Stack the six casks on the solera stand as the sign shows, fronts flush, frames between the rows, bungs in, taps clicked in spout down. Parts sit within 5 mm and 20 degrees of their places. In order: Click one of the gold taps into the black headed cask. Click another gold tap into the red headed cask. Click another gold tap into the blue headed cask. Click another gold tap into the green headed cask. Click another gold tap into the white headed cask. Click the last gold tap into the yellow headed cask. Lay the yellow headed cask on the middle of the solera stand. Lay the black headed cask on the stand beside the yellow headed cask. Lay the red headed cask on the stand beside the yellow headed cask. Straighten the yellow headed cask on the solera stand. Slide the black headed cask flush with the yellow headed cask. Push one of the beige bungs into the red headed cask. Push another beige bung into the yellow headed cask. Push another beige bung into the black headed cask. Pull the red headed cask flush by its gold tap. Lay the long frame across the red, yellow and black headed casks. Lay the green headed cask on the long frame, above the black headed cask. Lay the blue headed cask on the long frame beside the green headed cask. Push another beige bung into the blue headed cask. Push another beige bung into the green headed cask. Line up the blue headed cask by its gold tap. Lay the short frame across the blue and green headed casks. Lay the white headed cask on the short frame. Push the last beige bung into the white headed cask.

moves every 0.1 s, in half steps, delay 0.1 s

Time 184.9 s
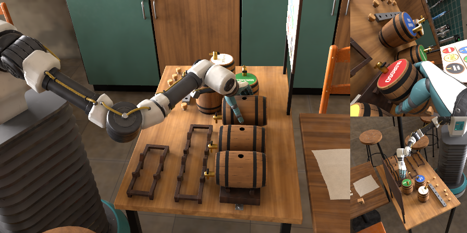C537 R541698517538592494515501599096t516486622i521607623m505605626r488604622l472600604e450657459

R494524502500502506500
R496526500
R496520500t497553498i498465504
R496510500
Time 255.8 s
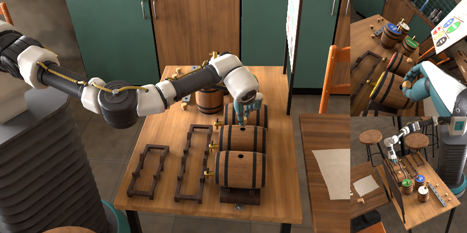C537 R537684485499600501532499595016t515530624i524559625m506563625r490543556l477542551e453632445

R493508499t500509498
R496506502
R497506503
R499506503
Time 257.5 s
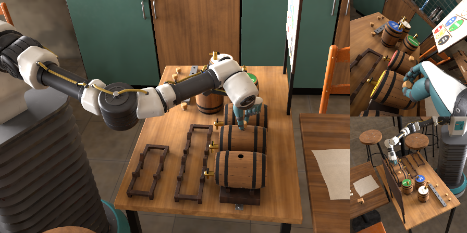C537 R537687485500600501532499595016t514530624i524559625m506562624r490543556l477542551e454635446

R496482502t501509498i499496499m500496499
R494470500
R494468500t501511497i498495498m500495498
R493480499t501509498
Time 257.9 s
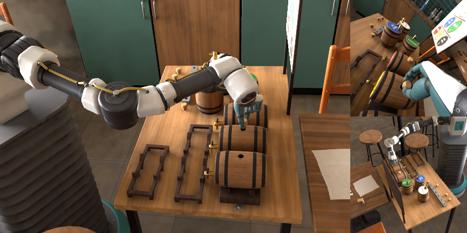C537 R538684485500600501532499595016t514530624i524559626m506563625r490543556l477542551e454634446

R494492500
hold
hold
R493502499498500501500
R491508499
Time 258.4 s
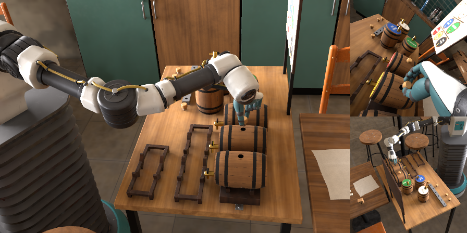C537 R537683485500600501532499595016t514529624i523559625m506562625r490543556l477542551e454632446

R491512499
R494510500
R496508500
R498506501
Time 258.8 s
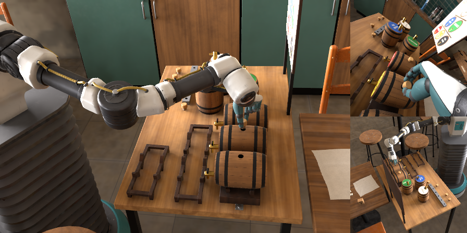C537 R537685485499600500532500595016t514529624i523559625m506562625r490543556l477542551e453633446

R499506503
R499504503500500500500
R496506502
R496504500t501511497
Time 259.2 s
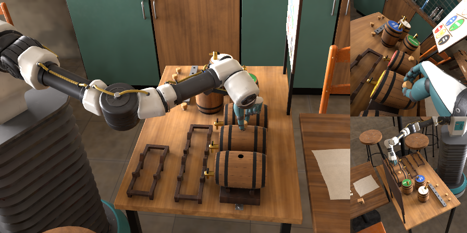C537 R538687485499600501532500595016t514529624i523559625m506562624r490543556l477542551e454636448

R496506500t501513496
Rt501514496i499494498m500495498
Rt501515496m500494498
hold
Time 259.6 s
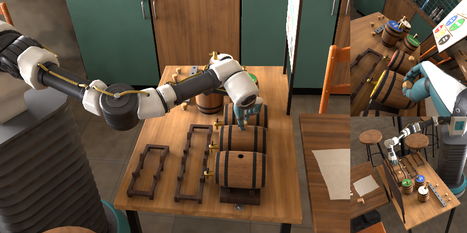C537 R537687485499600501532500595016t514530624i524559625m506562624r490543556l477542551e454637448

hold
R496506500
R496510500
hold
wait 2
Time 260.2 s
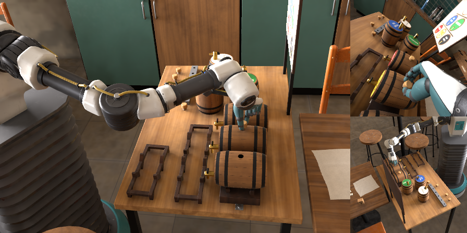C537 R537688485499600501532500595016t514530624i524559625m506562624r490543556l477542551e454637448

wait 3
R496502502
R496498502
R496492500
R496488500
R496478500
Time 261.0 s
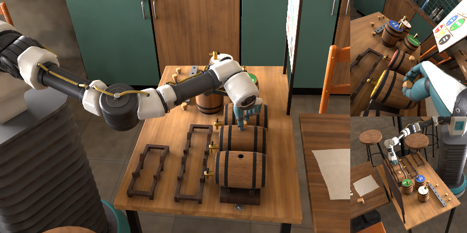C537 R537688485499600501532500595016t514530624i524559625m506563625r490543556l477542551e454636447

R494468500t500509497i499496498m501495498
R494472500
hold
Ri499496499
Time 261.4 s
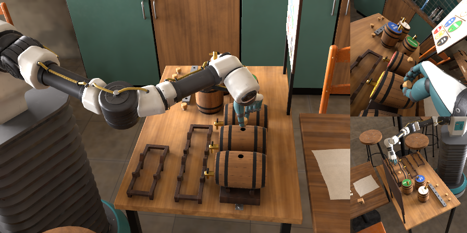C537 R537684485499600500532500595016t514530624i524559625m506563625r490543556l477542551e454634446

R496496500
hold
R494486500
R494470500
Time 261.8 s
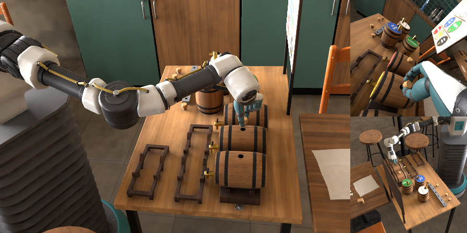C537 R537684485499600500532500595016t514530624i524559625m507563625r490543556l477542551e454634446

R493458505
R493458514498502501500
R490468524496504502500
R488478533494506500500
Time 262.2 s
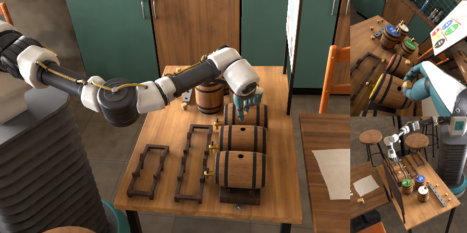C537 R537678486499600500533500594016t514530624i524559625m507563625r490543556l477542551e454631446

R489486531
R491492519
Rt502510498
hold
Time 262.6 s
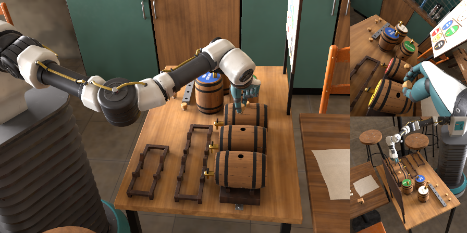C537 R536675491498600497535503594016t514530624i524559625m507563625r490543556l477542551e454631446

hold
hold
hold
B502500500
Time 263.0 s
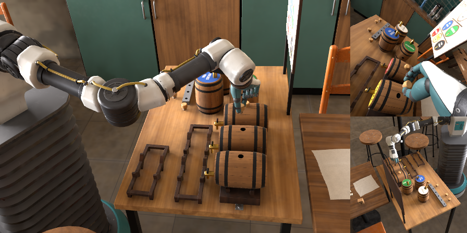C537 R536676491498600497535503594016t515530624i524559625m507563625r490543556l477542551e454631446

B506502500
B513505500
B520507500
B527509500
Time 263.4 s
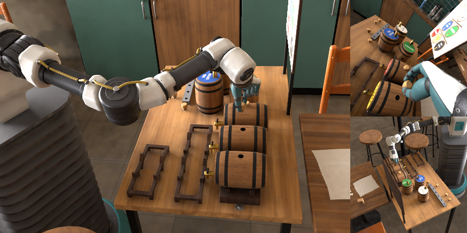C537 R537675494499600498535502594016t515530624i524559625m507563625r490543556l477542551e455631448

B532511500
B538514499
B543515499
B547516499
